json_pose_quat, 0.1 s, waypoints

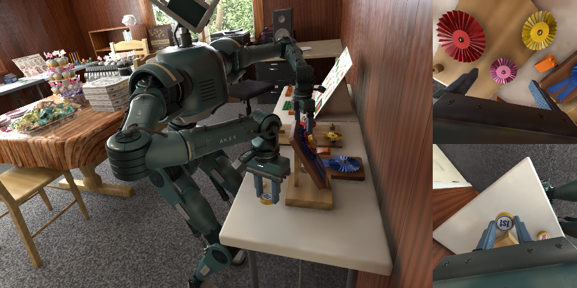R 396 -248 92, 0 0 -100, -98 19 0, 38. L 365 235 81, 0 0 -100, 61 -79 0, 110. Base. Camera 623 -790 560, -50 74 -45, 86 50 -13
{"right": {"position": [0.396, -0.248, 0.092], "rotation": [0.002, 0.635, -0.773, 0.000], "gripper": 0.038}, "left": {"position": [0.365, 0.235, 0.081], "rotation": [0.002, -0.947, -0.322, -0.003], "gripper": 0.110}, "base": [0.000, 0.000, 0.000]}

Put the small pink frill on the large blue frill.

{"right": {"rotation": [0.003, 0.638, -0.770, -0.003], "gripper": 0.001}, "left": {"position": [0.362, 0.237, 0.052], "rotation": [0.001, -0.945, -0.328, -0.005], "gripper": 0.084}}
